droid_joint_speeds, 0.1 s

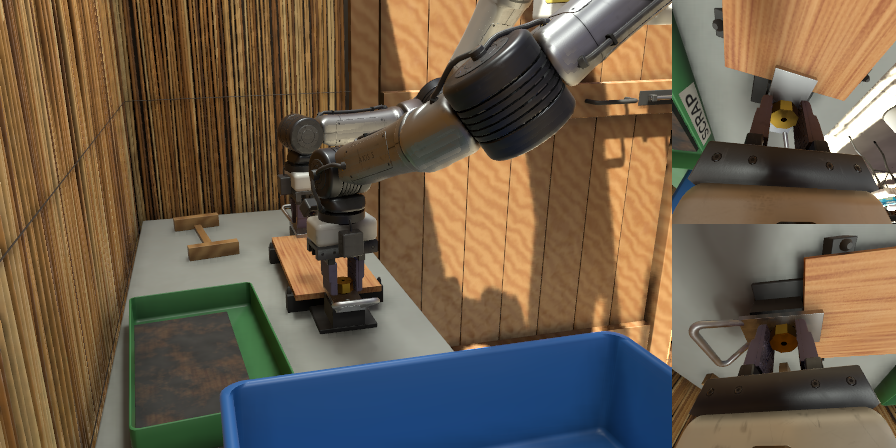R joints 10 28 -15 87 29 -90 7, 448 -349 885, 0 0 -100, -8 100 0, 29. L joints 55 9 -99 75 58 -69 -9, 450 -14 886, 0 0 -100, -99 -12 0, 29. Torso joints 552. Base. Camera 657 845 1265, -21 -93 -31, -97 23 -2

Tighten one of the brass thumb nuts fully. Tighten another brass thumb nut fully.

[-0.07, -0.40, 0.51, -0.02, -0.44, -0.18, 1.57, 1.00, 0.25, -0.06, -0.41, -0.01, 0.28, 0.27, -1.81, 1.00, 0.004, 0.000, 0.000, 0.00]
